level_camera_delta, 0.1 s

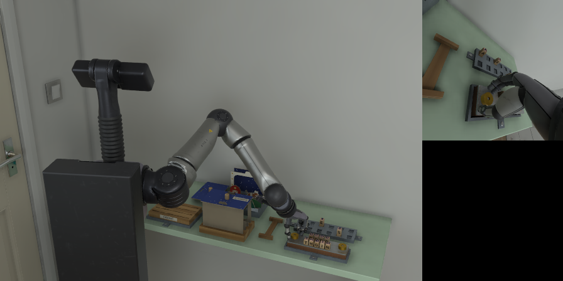R 266 873 1380, -1 100 -1, 85 1 52, 36, tips 12 15 104, 20 63 105, 5 64 105, -8 34 55. Base. Camera 917, 0 36 93, 100 1 0

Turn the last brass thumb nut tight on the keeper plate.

R501500499501427499499t500499500i500499500m500500500 B500500500
